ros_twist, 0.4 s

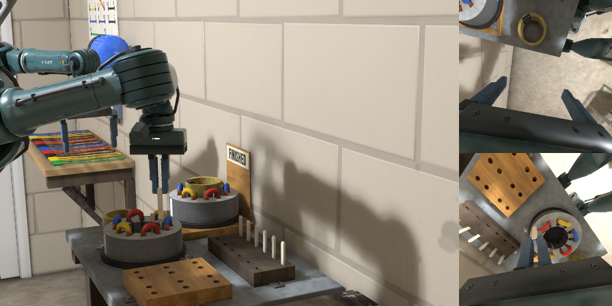R 409 -115 1017, 0 -1 -100, -88 48 0, 9. L 348 268 1046, 2 1 -100, -100 0 -2, 110. Base. Camera -1 -1438 1367, 39 90 -20, 92 -40 -2

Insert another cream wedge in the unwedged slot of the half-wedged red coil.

right_twist: {linear: {x: -0.065, y: 0.082, z: -0.015}, angular: {x: 0.00, y: 0.01, z: 0.53}}
right_gripper: {position: 0.000}
left_twist: {linear: {x: 0.000, y: 0.000, z: 0.000}, angular: {x: 0.00, y: 0.00, z: 0.00}}
left_gripper: {position: 0.110}
cmd_vel: {linear: {x: 0.000, y: 0.000}, angular: {z: 0.000}}
